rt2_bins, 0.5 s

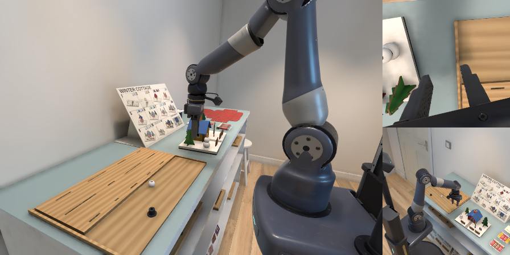R 410 -153 116, 1 -1 -100, -9 100 -1, 40. Base. Camera 244 523 356, 25 -92 -30, -96 -27 3

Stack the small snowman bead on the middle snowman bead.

0 156 214 111 128 128 128 163 128 128 128
